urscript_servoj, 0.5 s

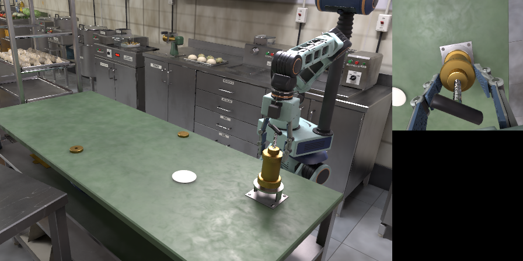R joints -86 41 -66 81 37 82 173, 404 379 169, 0 0 -100, -45 89 0, 67. Torso joints 295. Base. Camera 1075 1136 644, -42 -82 -39, -90 44 4
servoj([-1.4940, 0.7175, -1.1588, 1.4136, 0.6494, 1.4287, 3.0194])
rq_move(131)
set_torso([0.295])
set_base([0.000, 0.000, 0.0000])

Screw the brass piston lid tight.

servoj([-1.4886, 0.7007, -1.1343, 1.4172, 0.6292, 1.4173, 2.9312])
rq_move(105)
set_base([0.000, 0.000, 0.0001])
